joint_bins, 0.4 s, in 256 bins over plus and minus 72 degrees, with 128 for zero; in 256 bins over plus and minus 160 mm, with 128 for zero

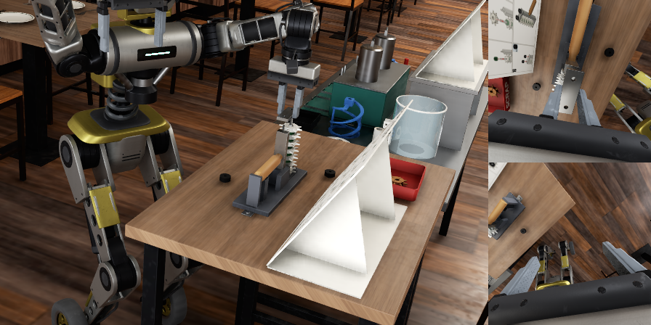R joints 152 25 -137 59 -39 110 -161, 445 -260 365, 0 0 -100, 0 -100 0, 110. L joints 115 23 -98 69 -69 99 -13, 514 123 186, 0 -1 -100, -86 -50 0, 27. Torso joints 319. Base. Camera 1616 -908 741, -70 58 -42, 60 79 10

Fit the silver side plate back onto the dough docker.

128 128 128 128 128 128 128 255 126 127 127 128 127 126 128 33 128 128 128 128
